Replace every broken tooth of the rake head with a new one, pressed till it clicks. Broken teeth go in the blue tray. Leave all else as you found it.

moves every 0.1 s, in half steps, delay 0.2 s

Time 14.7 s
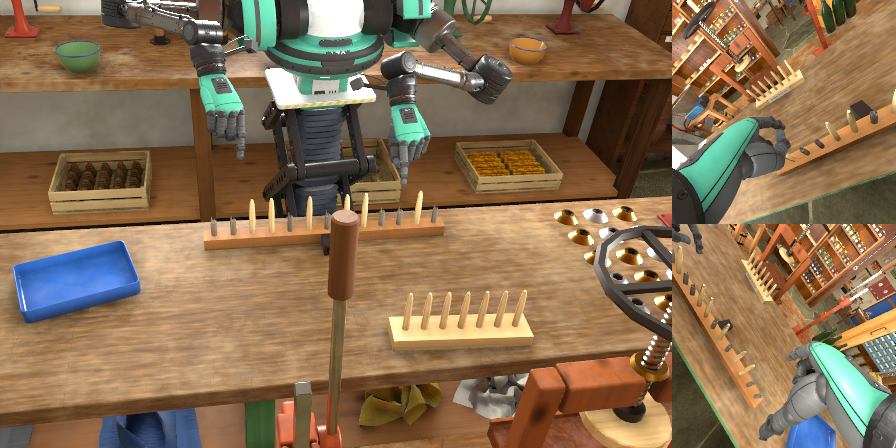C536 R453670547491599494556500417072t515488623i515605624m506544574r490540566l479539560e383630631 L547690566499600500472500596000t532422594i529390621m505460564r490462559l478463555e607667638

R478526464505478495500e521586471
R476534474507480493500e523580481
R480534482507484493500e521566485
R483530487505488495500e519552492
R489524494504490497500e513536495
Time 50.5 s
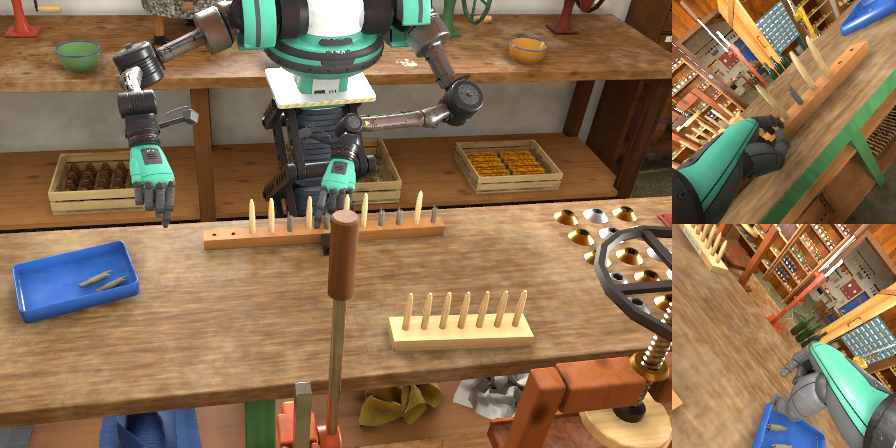C536 R428691511497598482548486413017t515524625i515570626m507543574r490540566l479539559e392662618 L508725563494597476515525596000t532422594i529384618m505460564r490462559l478463555e591684637

R598502551510482498500
R601502553510482500500
R601504553510482500500
R598502551510482500500
R598502551510482500500
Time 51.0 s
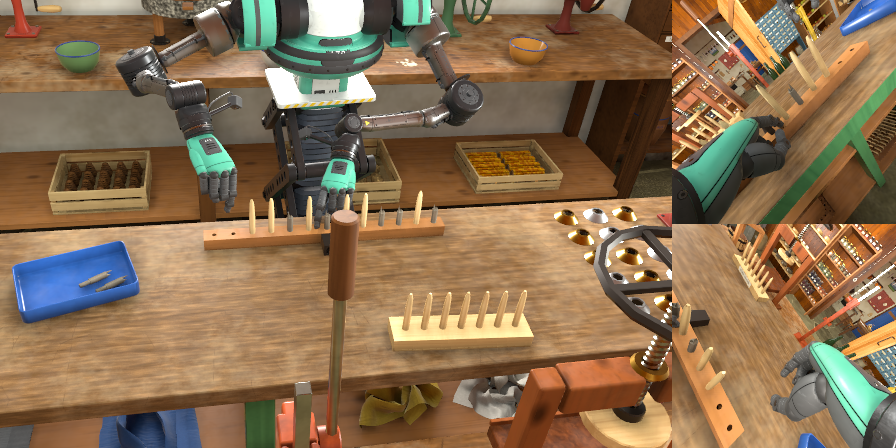C536 R455691526499599490562493422017t515524625i515570626m507543574r490540566l479539559e395665616 L508725563494597476515525596000t532422594i529384618m505460564r490462559l478463555e591684637

R598502551510480500500
R587518545510482500500
R566544533508488500500
R541560520504494499500
R518558507
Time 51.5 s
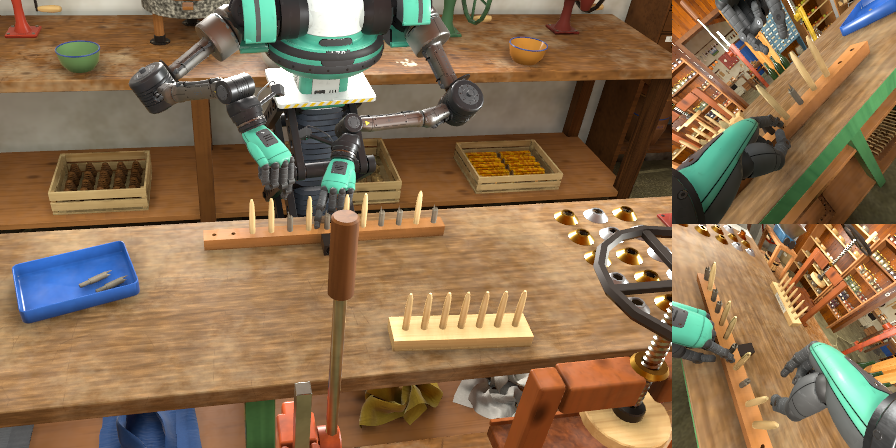C536 R481692540500600498574499433017t515524625i515570626m507543574r490540566l479539559e404672609 L508725563494597476515525596000t532422594i530384618m505460564r490462559l478463555e591684637

R502542500
R499520496
hold
hold
hold
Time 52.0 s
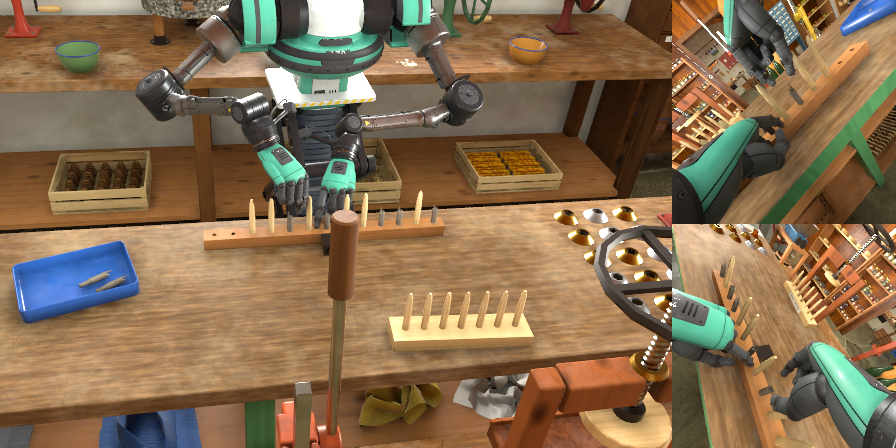C536 R487704543500600500576500435017t515524625i515570626m507543574r490540566l479539559e406676610 L508725563494597476515525596000t532422594i530384618m505460564r490462559l478463555e591684637

hold
R499516496t500506500i500492500
R500530498e495500505
R500544498502500500500t500506500i501492500
R500548498t500505500i501492500
R500544498t500505500i501492500
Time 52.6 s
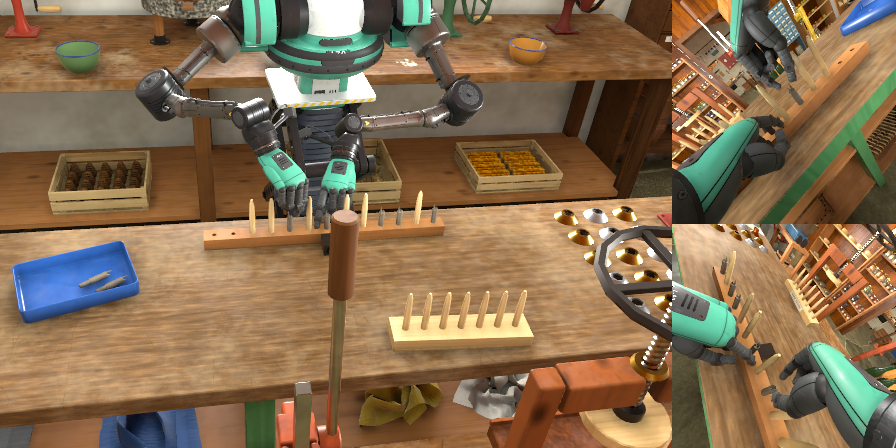C536 R487707543500600500576500435009t515529625i515563626m507543574r490540566l479539559e405677611 L508725563494597476515525596000t532422594i530384618m505460564r490462559l478463555e591684637

R500532498t500505500i501492499
R502518498t501502500i501495499
Rt501507498i501491497r500500499l500500499
Rt501513496i502487495m500500497r500500497l500500497 Li498535508
Rt502516494i503484493l501500497
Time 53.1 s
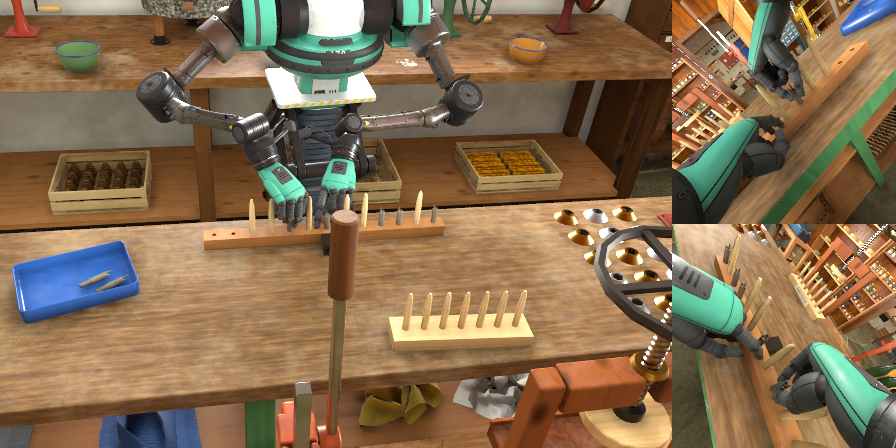C536 R487715543500600500576500435003t515532625i516557626m507543574r490540566l479539559e405679613 L508725563494597476515525596000t532422594i530384618m505460564r490462559l478463555e591684637

Ri503485494m500500497r500500497
Rm500500497r500500497l501501498
Rt502514495m500500497l501501498
Rm500500497r500500497l500500498
R500502498m500500497l500500498
Rm500500497r500501497l500500498
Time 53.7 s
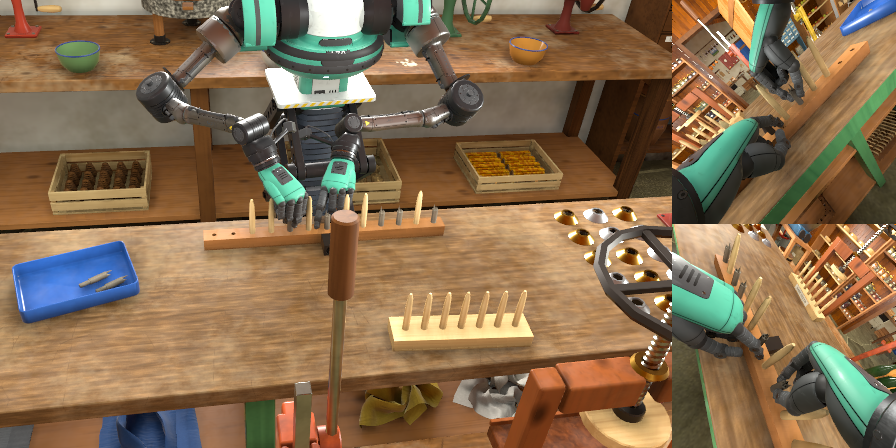C536 R487715543500600500576500435001t515534624i517556626m507543569r490540561l479540555e405679613 L508725563494597476515525596000t532422594i530384618m505460564r490462559l478463555e591684637

Rt502517494i502482493m500500497l500501498
Rt504526489i504473487m500501498
R499500496t504529488i505471486m500501498r499501499l500501499
R499496496t505529487i506471485l500501499
R500494498
R500490498r500501499
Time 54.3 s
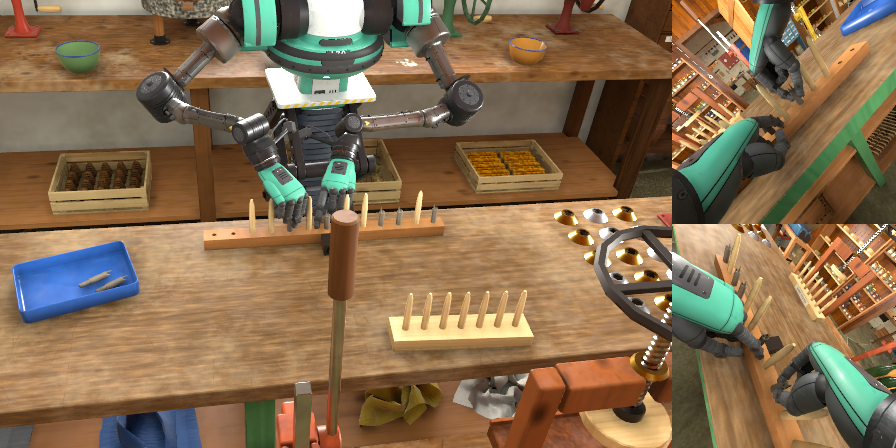C536 R487715543500600500576500435001t515534624i516555626m507544564r490541557l479541552e405679613 L508725563494597476515525596000t532422594i530384618m505460564r490462559l478463555e591684637

R499486496
R499484496
R500482498
R500494500 Li498535507
R499502496
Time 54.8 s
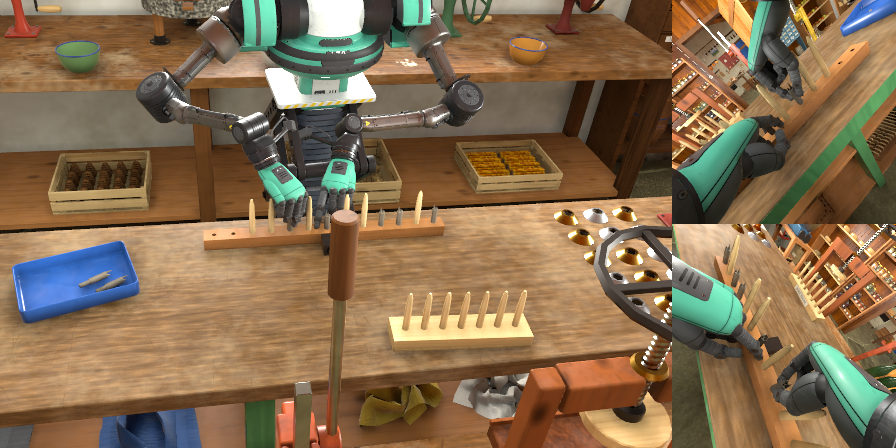C536 R487713543500600500576500435000t515535624i516555626m507545563r490542556l478542551e405678612 L508725563494597476515525596000t532422594i530384619m505460564r490462559l478463555e592684637

hold
hold
R500480498t504525489i505474487
R500454498t503520492i504478490r500501499 Li497534507
R499424496t503517495i503482493
